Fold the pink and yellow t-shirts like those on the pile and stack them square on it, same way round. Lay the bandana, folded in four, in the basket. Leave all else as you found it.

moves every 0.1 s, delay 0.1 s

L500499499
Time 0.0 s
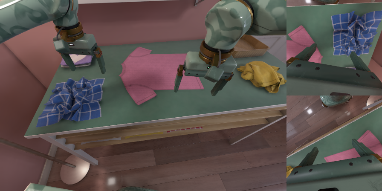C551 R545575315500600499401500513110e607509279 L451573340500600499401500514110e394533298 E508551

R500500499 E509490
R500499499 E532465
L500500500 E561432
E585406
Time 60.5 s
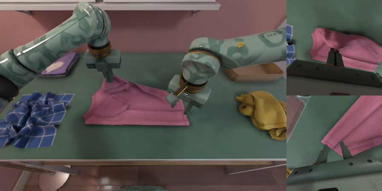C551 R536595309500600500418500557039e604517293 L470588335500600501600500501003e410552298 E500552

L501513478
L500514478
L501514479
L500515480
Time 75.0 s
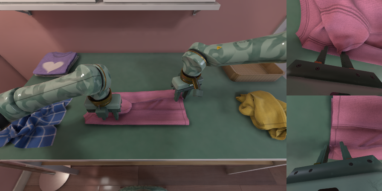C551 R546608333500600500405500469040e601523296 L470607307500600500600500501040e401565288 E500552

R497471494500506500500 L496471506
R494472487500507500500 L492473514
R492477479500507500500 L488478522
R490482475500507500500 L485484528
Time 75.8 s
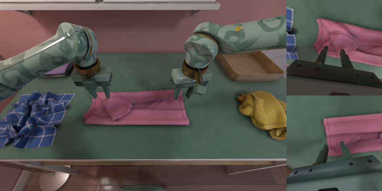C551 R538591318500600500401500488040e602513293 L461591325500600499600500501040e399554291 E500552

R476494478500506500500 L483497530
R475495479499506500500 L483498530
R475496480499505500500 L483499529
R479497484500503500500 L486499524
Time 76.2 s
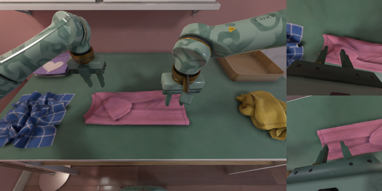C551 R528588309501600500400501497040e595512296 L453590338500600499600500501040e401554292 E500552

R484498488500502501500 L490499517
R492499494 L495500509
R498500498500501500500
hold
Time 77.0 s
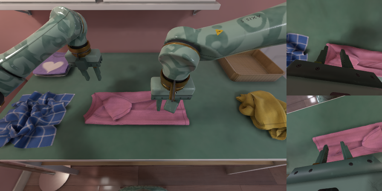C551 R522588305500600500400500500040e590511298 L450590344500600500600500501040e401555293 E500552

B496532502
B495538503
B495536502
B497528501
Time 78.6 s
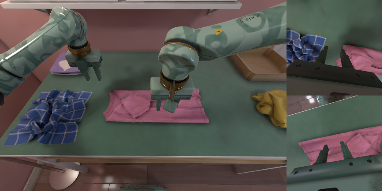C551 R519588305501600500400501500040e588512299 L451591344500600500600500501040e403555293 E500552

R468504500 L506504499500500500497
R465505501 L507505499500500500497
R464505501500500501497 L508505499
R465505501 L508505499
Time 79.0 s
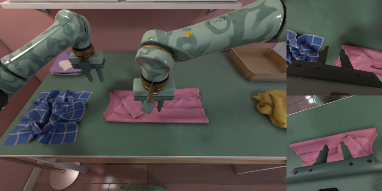C551 R507590306501600500400501500037e574514303 L453592344500600500600500501037e405557294 E500552

R465505501 L508505498
R465505500 L508506498
R465506500 L508506499500501500497
R465507501 L509507499
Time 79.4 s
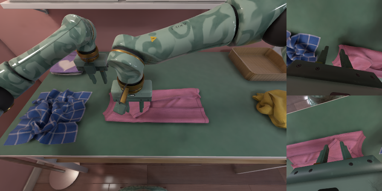C551 R492593306501600499400501500037e559517304 L457595344500600500600500501034e407558294 E500552

R466509501501500501497 L510508498
R467512501 L511510498
R469515502 L512512498
R471518502 L512515498
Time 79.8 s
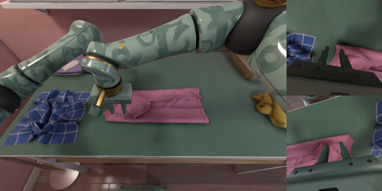C551 R477597307500600500400500500034e544522303 L461599343500600500600500500034e410561295 E500552

R474521501 L512517497
R482520501 L509515497
R490516501 L506511498
R496509500 L504505499
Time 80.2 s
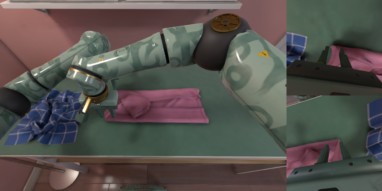C551 R467606307500600500400500500034e536529301 L465606342500600500600500500034e413566294 E500552

L502501499
R501500500500500500500
hold
hold
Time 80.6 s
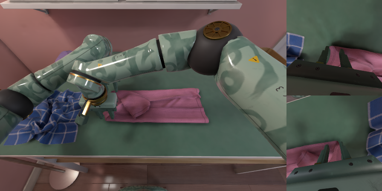C551 R467607307500600500400500500034e535529301 L466607342500600500600500500034e413566294 E500552

R499502500 L500502499
R499504500 L499505499
R499505500 L499506499
R499505500 L500505499
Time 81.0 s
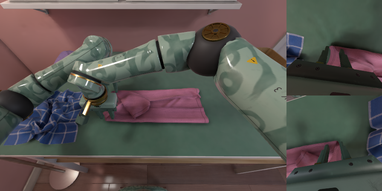C551 R467609308500600500400500500034e535530301 L466609342500600500600500500034e413567294 E500552

L500502499501500500500
R500501499
hold
hold
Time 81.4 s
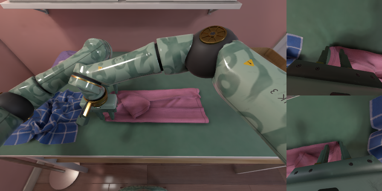C551 R466610308500600500400500500034e534531301 L466610342500600501600500500034e413568293 E500552

R500500500
R500503500 L500504500
R500506500 L500507500
R500506500 L500506499
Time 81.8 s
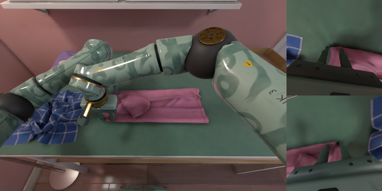C551 R466611308500600500400500500034e534532301 L466611342500600500600500500034e413569293 E500552

L500503499
R500502499
L500501500
hold
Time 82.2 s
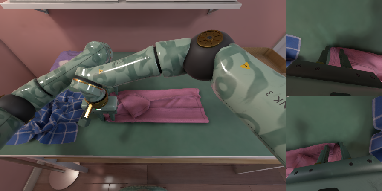C551 R466612308500600500400500500034e534533301 L466612342500600501600500500034e413570293 E500552

L500501500
hold
R500502500 L500502499
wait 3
R501501500500500501490 L500502500500500501493
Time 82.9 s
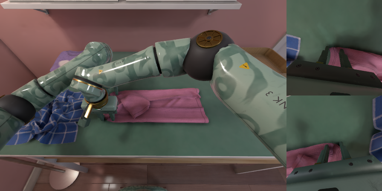C551 R466612308500600500400500500034e534533301 L466612342501600501600499500034e413570293 E500552

R502502500500500501490 L501502500
R503502500500500501494 L502501500499500501490
R503501500 L503502500499500500490
R502502500500500500492 L502502500500500500494
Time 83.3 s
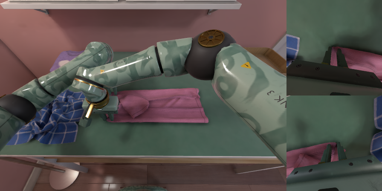C551 R467612308500600500400500500018e535532302 L467612342500600500600500500017e414570293 E500552

R503502500 L503502500
R504502500500500500495 L503502500500500501494
R505502500500500500495 L505502500500500501494
R505502500 L504502500
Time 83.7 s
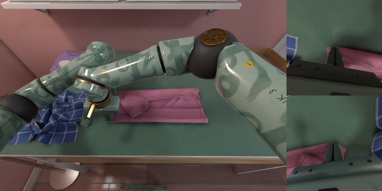C551 R469612308500600500400500500003e537532302 L468612342500600500600500500000e415570294 E500552

R504502500
L502502499
hold
hold
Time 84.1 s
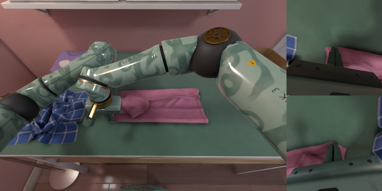C551 R469612308500600500400500500003e537532303 L469612342500600500600500500000e416569294 E500552

hold
L501499500500500499507
L501498500500500499515
L500497499500501498500
L499494499500501497516
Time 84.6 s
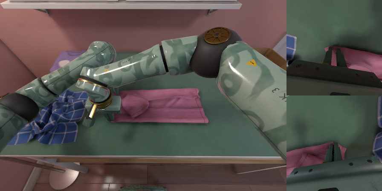C551 R469612308500600500400500500003e537532302 L469612342501600500600499500015e415569294 E500552

L497494499499500497500
L496495500499500496509
L496498500500500496500
L496501500500500497500
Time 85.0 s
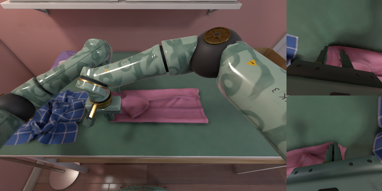C551 R469612308500600500400500500003e537532302 L467610342507600500600493499040e412569293 E500552

L496502500500500498500
L497503500
hold
L500500500500500500503
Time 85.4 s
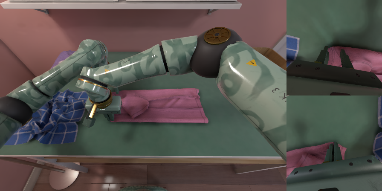C551 R469612308500600500400500500003e537532303 L466611342509600500600491499040e411570292 E500552

hold
hold
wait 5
L501502500
L501505500
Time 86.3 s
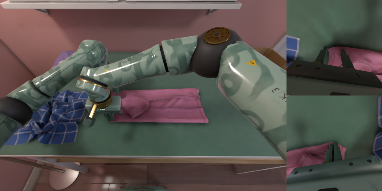C551 R469612308500600500400500500003e537532303 L466611342509600500600491499043e411571291 E500552

L501505499
L500504499500500500497
L500503500500500500496
L500503500
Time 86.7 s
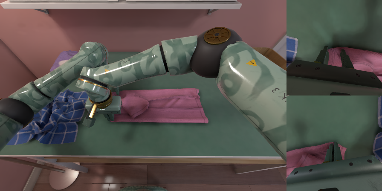C551 R469612308500600500400500500003e537532303 L466612342509600500600491499039e412571291 E500552

L501503500500500500503
hold
L500503500
hold
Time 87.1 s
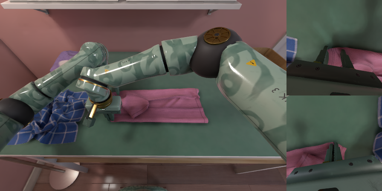C551 R469612308500600500400500500003e537532303 L466612342509600500600491499042e412571291 E500552

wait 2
L500502500500500500490
L501502500500500500490
L502502500500500500490
L502502499
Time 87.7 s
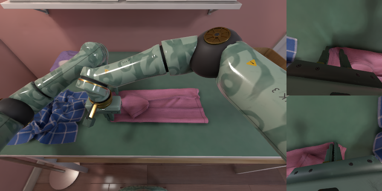C551 R469612308500600500400500500003e537532303 L467612342509600500600491499027e412571291 E500552

L502502499500500500490
L503502500500500500490
L502503500500500500493
L502503499
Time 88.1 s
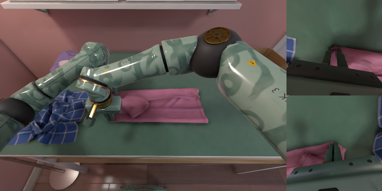C551 R469612308500600500400500500003e537532303 L468612342509600500600491500012e412572292 E500552

L502503499500500500494
L503502499500500500494
L504503500
hold
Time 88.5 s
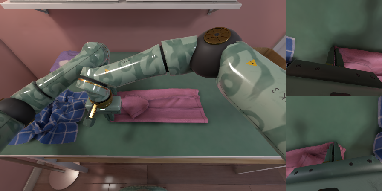C551 R470612308500600500400500500003e537532303 L469612342509600500600491500005e413572292 E500552

L502502499
hold
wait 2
R502497499 L502497499499500501500
R504491499 L503491499
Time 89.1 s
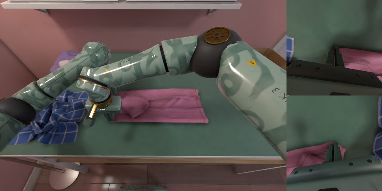C551 R470612308500600500400500500003e538532303 L469612342509600500600491500004e413571292 E500552

R507484499 L507484500500500502500
R509480499 L510480499500500502500
R512479499 L513478500500500503500
R514480499499501499500 L515479500499500503500
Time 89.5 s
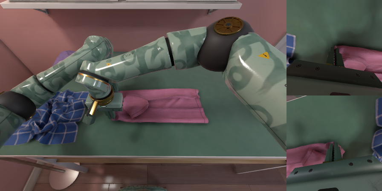C551 R474604308500600501400500500003e542526303 L473604342505600500600495500004e416565296 E500552

R516482500 L517481500499500502500
R518484499 L519483499500500502500
R520484499 L520485499500500502500
R520485499 L520485500500500502500
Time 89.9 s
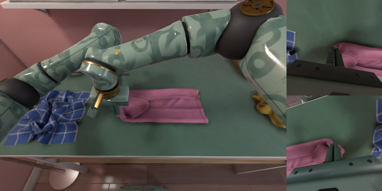C551 R480598307500600500400500501003e550520304 L479597342502600499600498500004e422558301 E500552

R516489499 L517488500
R511492499 L512492499500500501500
R505496500500500500500 L506496499
hold
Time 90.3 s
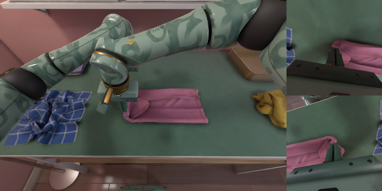C551 R486593307500600500400500501003e555517304 L486593342500600499600500500004e427554303 E500552

R500500499
hold
hold
B500493500
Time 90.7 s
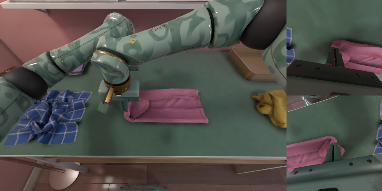C551 R486593307500600500400500501003e555517304 L486593342500600499600500500004e427554303 E500552

B500481500
B500468500
B500457499
B500449499
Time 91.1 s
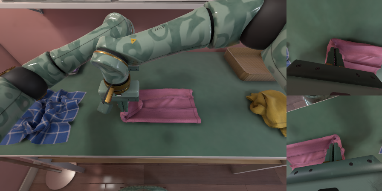C551 R486593307500600500400500501003e555517304 L486593342500600499600500500004e427554303 E500552

B500444500
B500441500
B500442499
B500447499
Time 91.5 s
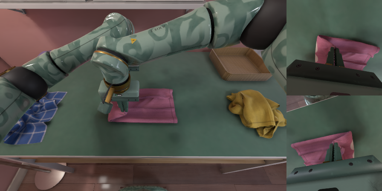C551 R486593307500600500400500501003e555517304 L486593342500600499600500500004e426554303 E500552

B500455500
B500465500
B500478500
B500490500
